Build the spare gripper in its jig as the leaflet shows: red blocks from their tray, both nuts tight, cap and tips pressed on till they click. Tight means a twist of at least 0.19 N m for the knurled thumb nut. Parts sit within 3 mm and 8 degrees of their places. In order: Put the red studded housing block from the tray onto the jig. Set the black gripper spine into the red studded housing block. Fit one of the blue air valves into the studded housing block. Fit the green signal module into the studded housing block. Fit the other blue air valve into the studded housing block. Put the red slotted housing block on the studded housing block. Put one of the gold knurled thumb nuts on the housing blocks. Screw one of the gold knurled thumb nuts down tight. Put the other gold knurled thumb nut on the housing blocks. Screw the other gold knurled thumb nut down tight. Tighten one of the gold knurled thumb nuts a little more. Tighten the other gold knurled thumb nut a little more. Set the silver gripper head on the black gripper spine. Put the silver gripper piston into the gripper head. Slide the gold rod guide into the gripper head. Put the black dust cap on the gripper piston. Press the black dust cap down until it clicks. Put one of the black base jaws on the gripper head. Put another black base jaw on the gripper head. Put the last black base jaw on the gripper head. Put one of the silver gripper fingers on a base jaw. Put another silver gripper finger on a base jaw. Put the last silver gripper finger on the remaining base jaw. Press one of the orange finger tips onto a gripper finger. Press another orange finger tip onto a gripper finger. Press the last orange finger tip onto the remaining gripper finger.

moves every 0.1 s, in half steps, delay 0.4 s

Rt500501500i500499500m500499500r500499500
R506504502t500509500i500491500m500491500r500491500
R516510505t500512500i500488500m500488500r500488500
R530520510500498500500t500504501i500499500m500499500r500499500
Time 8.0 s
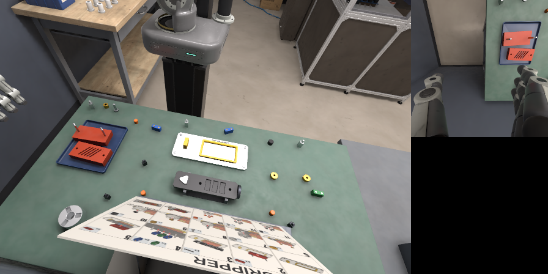C554 R365597346500600500597500476152t500408676i530590678m500590678r470590678e413493425

R544532515500496500500t500510502i500496501m500496501r500496501
R560544520500496500500t500501499i500497499m500497499r500497499
R573556526500496500500i500497499m500497499r500497499
R585564530500494500500t500499498i500499499m500499499r500499499
R596568533500494500500t500507501i500497501m500497501r500497501
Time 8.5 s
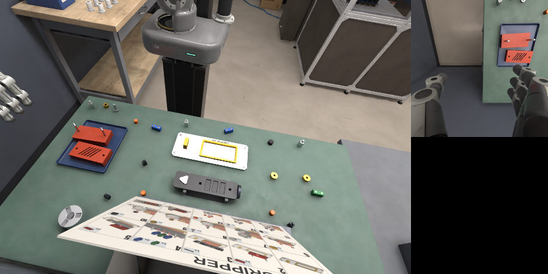C554 R371602348500600500597500478143t500417677i530583679m500583679r470583679e414491427

R596568533500494500500t500501500i500499500m500499500r500499500e508492503
R590564531498494499500t500505502i500496501m500496501r500496501
R578556526500494497500t500497499i500501499m500501499r500501499
R564546521
R546534515500498500500
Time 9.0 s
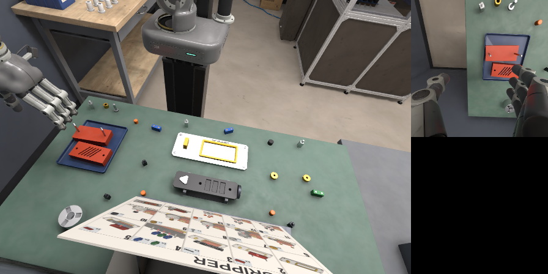C554 R395619355499600500598501483131t500422677i530577679m500577679r470577679e418487428

R530522510500496500500i500501500m500501500r500501500
R517512508
R508504503
hold
hold
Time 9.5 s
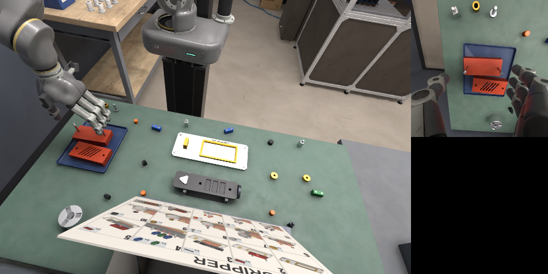C554 R411631361499600500599501486135t500420676i530578678m500578678r470578678e419487425

hold
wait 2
R500506500
R501514498
R501522498
R500528500
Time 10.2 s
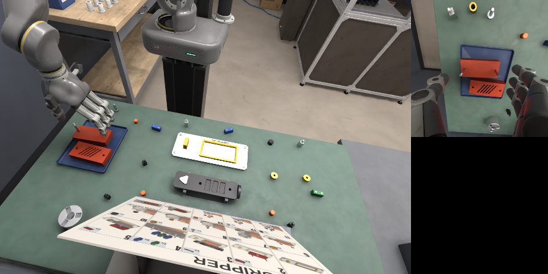C554 R412631361500600500599500487135t500420676i530578678m500578678r470578678e419487425

R500532500
R500534500
R500534500
R500534500
R500532500
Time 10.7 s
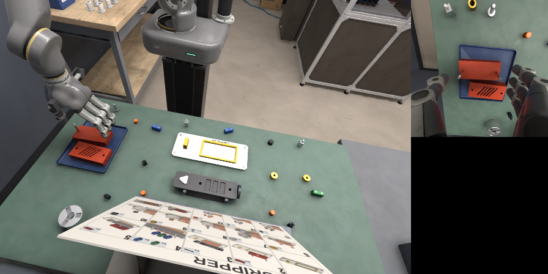C554 R412637361500600500599500487135t500420676i530578678m500578678r470578678e416491421

R500530500
R500522500
R500514500
hold
R500502500
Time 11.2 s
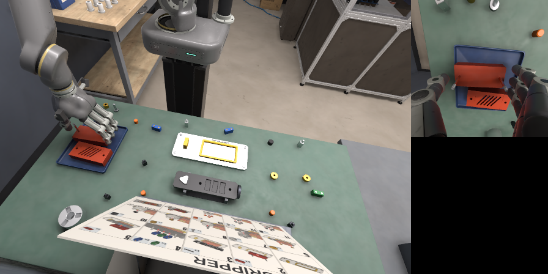C554 R412646361500600500599500487135t500420676i530578678m500578678r470578678e413496416

hold
hold
Rt500505500i500496500m500496500r500496500
Rt500513500i500488500m500488500r500488500
Ri500488500m500488500r500488500
Ri500495500m500495500r500495500
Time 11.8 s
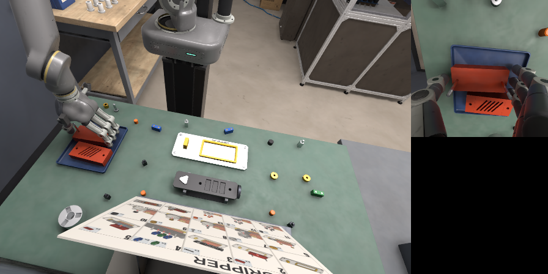C554 R412649361500600500599500487135t500420676i530578678m500578678r470578678e412497415

Rt500496500
Rt500506502i500496501m500495501r500496501
Rt500517502i500490501m500489501r500490501
Rt500526502i500485501m500485501r500486501
R500498500
R502490501t500527500i500483500m500482500r500483500
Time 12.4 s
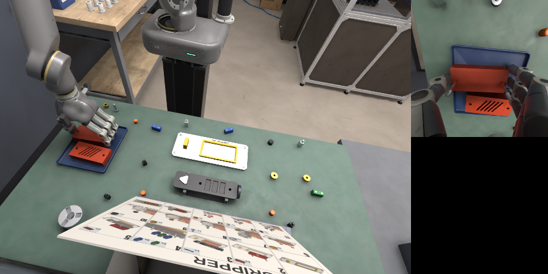C554 R412649361500600500599500487120t500426676i530569678m500569678r470569678e412497414

R504482501
R514474498
R530468497t500526501i500486501m500485501r500486501e514480511
R552468497500502500500t500524501i500488501m500487501r500488501e524474505
R572470494t500522502i500489501m500489501r500489501e536470492
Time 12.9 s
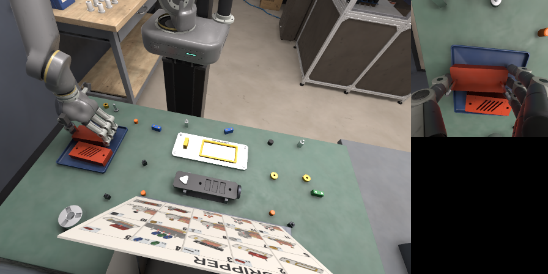C554 R412648361500600500599500487116t500428677i530566678m500567678r470566678e413496415

R594474491t500520502i500490501r500490501e545470477
R613482490t500519502m500490501r500491501
R623490490t500518502i500491501
R630494491500502497500
R633496490
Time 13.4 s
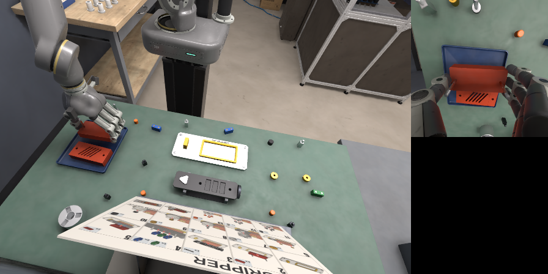C554 R425640359499600500599501486116t500427676i530566678m500567678r470566678e422488414

R631496489
R631496489500502500500e558498444
R631496489
R632496492
R633494490
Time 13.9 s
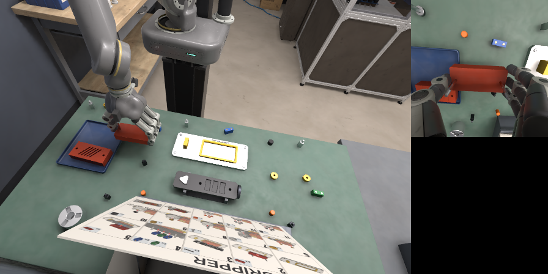C554 R460638356500600500599500485117t500427676i530566678m500567678r470566678e439483399

R631494489
R627496488500502497500
R614502491e554522456
R599506492
R578506494
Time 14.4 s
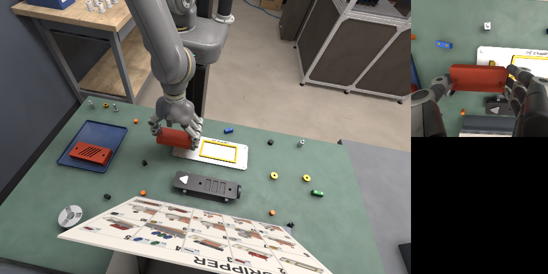C554 R497637353499600499599501484117t500427676i530566678m500567678r470566678e457484384

R558508496
R535508497
R517508498
R506504499
hold
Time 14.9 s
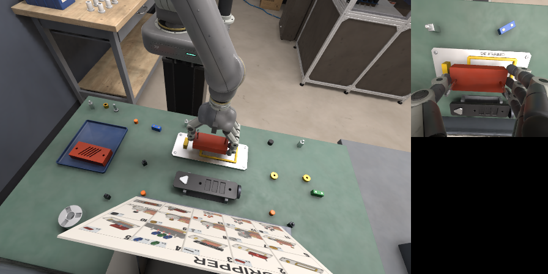C554 R526638351500600500598500482117t500427676i530566678m500567678r470566678e471490374

hold
hold
hold
hold
hold
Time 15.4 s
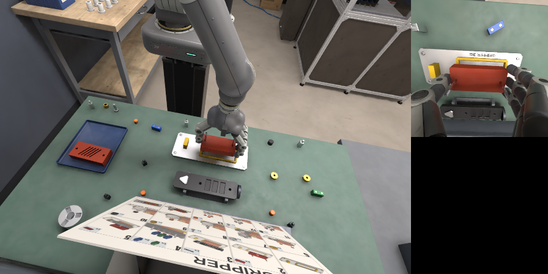C554 R528640350500600499598500483117t500427676i530566678m500567678r470566678e473491372

R500500500
R504504501502502501500
R507508500
R507508500
R504508501
R504506501499500502500
R504508501
R504508501
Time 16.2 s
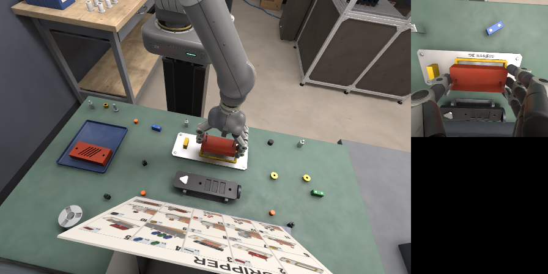C554 R529641350500600500598500482117t500427676i530566678m500567678r470566678e474493371

R500510500
R497510500
R500510500
R502508501
R500508500
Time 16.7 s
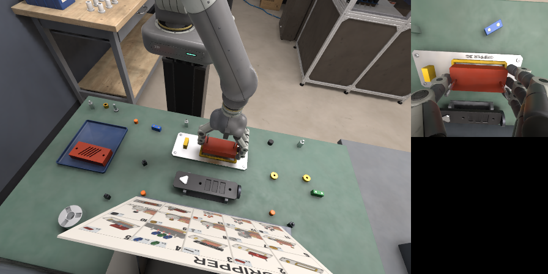C554 R530644351499600500598501482117t500427676i530566678m500567678r470566678e476494369

R497510500
R499508502
hold
Rt500519501i500490500
hold
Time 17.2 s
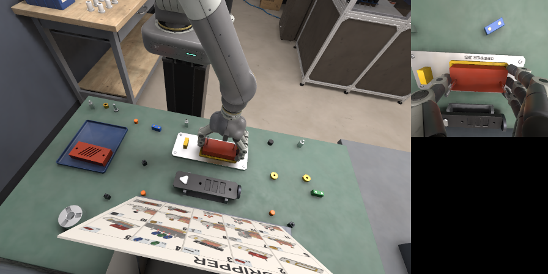C554 R530647351499600500598501482117t500427676i530566678m500567678r470566678e478496367

hold
Rt500510501i500495500m500495500r500495500
Rt500500501i500500501m500500501r500499500
Rt500498500i500502500m500502500r500502500
R500498500t500497500i500503500m500503500r500503500
R500490500t500497500i500504500m500504500r500504500
R500480500t500494500i500508500m500507500r500508500
R500464500t500496500
R498450499t500499500
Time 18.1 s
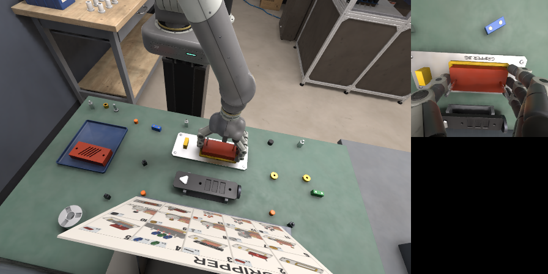C554 R530647351499600500598501482122t500424676i530569678m500569678r470569678e478496367

R498444499e473472529
R499446502
R499460502t500501500
R500474500
R501488498
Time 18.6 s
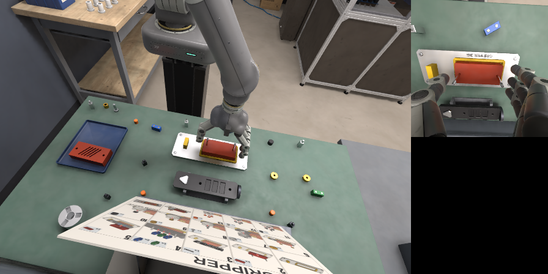C554 R530636351499600499598501482131t500421676i530576678m500575678r470576678e473490374

hold
hold
hold
R498494499502502501500t500504500i500496500m500496500r500496500
R498488496500506500500t500512500i500488500m500489500r500489500
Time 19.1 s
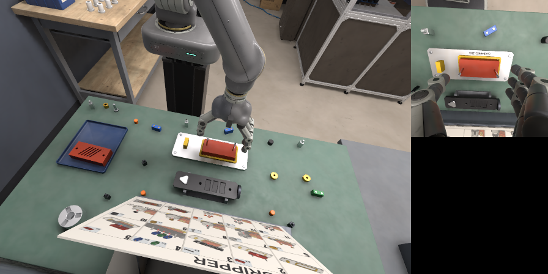C554 R530630351499600500598501482131t500422676i530576678m500575678r470576678e471486378

R497488488500516500500i500488500m500489500r500489500
R493490480500526500500t500509500i500488500m500489500r500488500
R488494466500540500500t500506500i500488500m500488500r500488500
R484500455500554500500t500505500i500488500m500488500r500488500
R481510445500568500500t500506500i500488500m500488500r500488500
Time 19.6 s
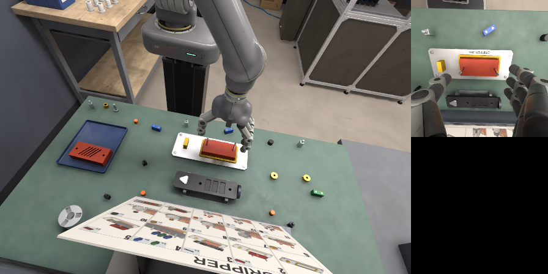C554 R529628349499600500596501473111t500431676i530565678m500566678r470566678e471486378

R480516437500578500500t500508500i500489500m500489500r500489500
R476522432498586499500t500509500i500495500m500495500r500495500e502524474
R475526431498588499500t500510500i500496500m500495500r500495500
R477526435498582499500t500510500
R480522440497574500500t500498500i500499500m500499500r500499500
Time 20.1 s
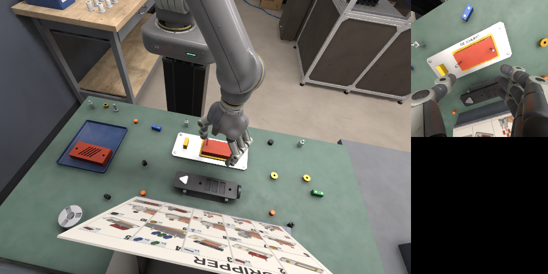C554 R525629336499600501569502428089t500438676i530550678m500550678r470550678e472488376

R485518451499562502500t500505500i500495500m500495500r500495500
R486514462499548502500t500503500i500499500m500499500r500499500
R489510474497534500500
R493506482498522499500t500505500
R497502490498510499500t500505500i500498500m500498500r500498500
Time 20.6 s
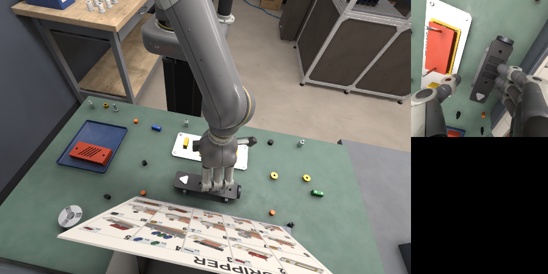C554 R519636318499600501497501400075t500446676i530545678m500545678r470545678e474495369

Rt500503500i500501500m500501500r500501500
hold
hold
hold
hold
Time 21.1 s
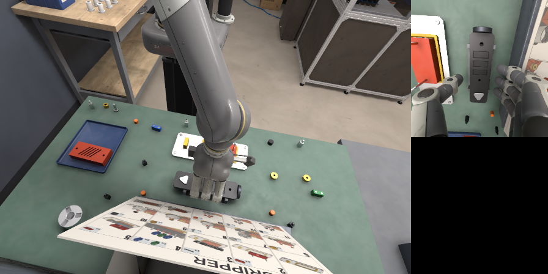C554 R517638315500600501482501402069t500452676i530544678m500544678r470544678e475497367

hold
R500506500
R501514498
R501522498
R500530500
R500532500
R500532500e502520487
